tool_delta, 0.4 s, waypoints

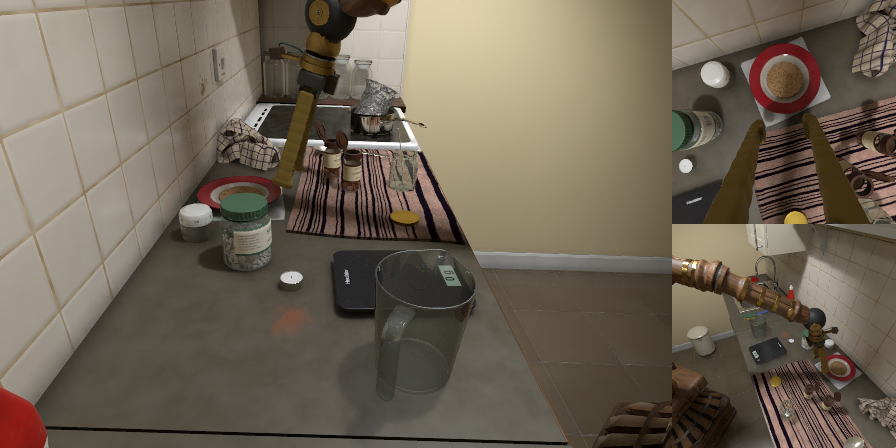R -91 346 887, -26 96 5, 16 -1 99, 78. Camera 442, 1 47 88, 100 -3 0

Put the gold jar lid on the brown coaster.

R359489452499513503500
